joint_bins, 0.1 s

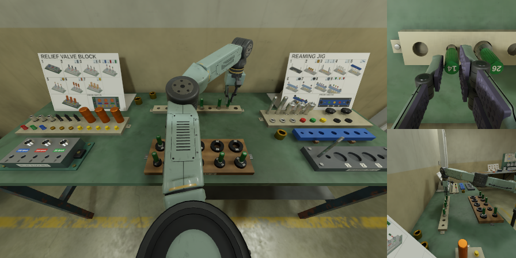R joints -11 106 90 56 77 99 135, 847 -196 78, 0 0 -100, 0 100 0, 20. Torso joints 585. Base. Head 0 46. Camera 236 0 475, 69 0 -72, 0 -100 0

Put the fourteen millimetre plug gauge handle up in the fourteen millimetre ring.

128 128 128 128 128 128 128 17 128 128 128 128 128 128
